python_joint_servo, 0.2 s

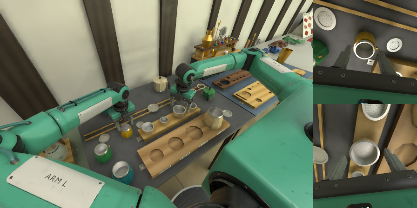R joints 88 34 -90 115 -92 89 -32, 497 -92 97, 0 1 -100, -92 -39 -1, 85. L joints 98 43 -107 106 93 -78 66, 566 201 70, -1 1 -100, 6 -100 -1, 60. Torso joints 582. Base. Camera 109 314 619, 62 -40 -68, -55 -84 0
right.servo_j([1.534, 0.590, -1.570, 2.003, -1.614, 1.559, -0.554])
right.gripper.move(0.085)
left.servo_j([1.716, 0.747, -1.871, 1.847, 1.617, -1.357, 1.144])
left.gripper.move(0.060)
torso.move(0.582)
base.move(0.000, 0.000, 0.000)

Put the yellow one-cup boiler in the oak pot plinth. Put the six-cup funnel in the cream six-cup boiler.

right.servo_j([1.518, 0.590, -1.581, 2.003, -1.636, 1.546, -0.553])
left.servo_j([1.701, 0.746, -1.883, 1.845, 1.599, -1.337, 1.146])
torso.move(0.585)
